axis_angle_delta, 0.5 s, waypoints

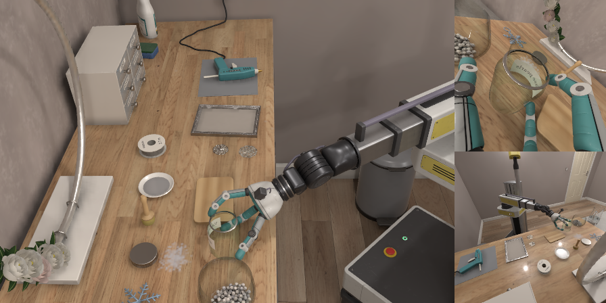R 262 794 51, 34 86 -38, 93 -37 0, 100, tips 0 -97 140, 33 19 148, -33 20 148. Camera -367 1261 939, 60 -47 -65, -66 -75 -6

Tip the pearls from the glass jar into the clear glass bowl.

position: -0.4 -1.3 0.1; rotation: 0.93 -0.37 0.01 0.3; gripper: 9.6; thumb: 0.0 0.0 0.0; index: -0.1 -0.2 -0.2; middle: 0.2 -0.2 -0.2
